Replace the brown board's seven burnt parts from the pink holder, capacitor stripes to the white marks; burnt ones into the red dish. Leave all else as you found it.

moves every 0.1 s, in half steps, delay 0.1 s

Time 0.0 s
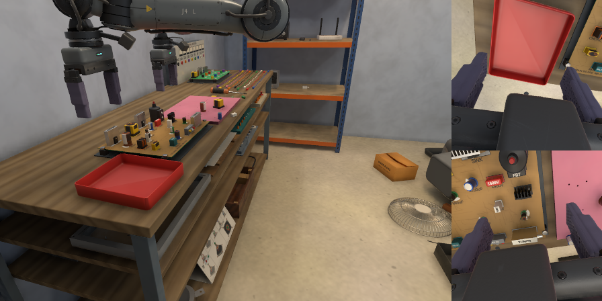C525 R441556502500600500527500596094e528495526 L425546401500600500527500596094e514501412

hold
R512498505 L508502506
R530494512500498500500 L519504517500498500500
R563490526500496500500 L542508540500494500500
R594484538500496500500 L565512563500490500500e563504487
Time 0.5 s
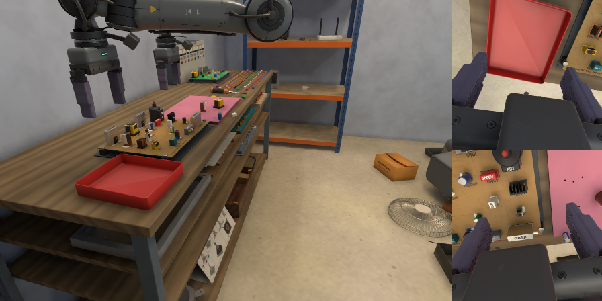C525 R448554505500600500526500597094e536498528 L430546405500600500525500597094e520501412

R613482547500494500500 L579516576500488500500
R617482548500494500500 L581516575500488500500
R615480547499494498500 L580514577500488500500
R615480547501494498500 L580514577502488499500
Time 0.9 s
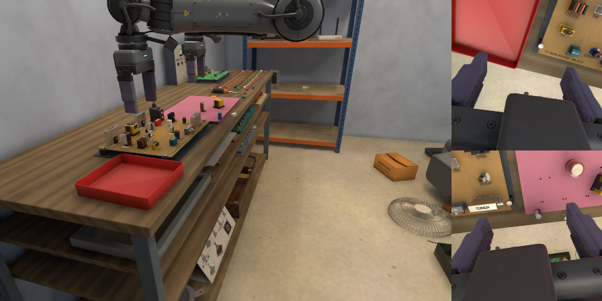C525 R473550516499600499522501598094e562501530 L448550423500600499516501599094e536501408

R615480547502494499500 L579516576502488499500
R615480547500494500500 L580516577500488500500
R615480547499494498500 L580514577500488500500
R612482546499494498500 L579514576502488499500
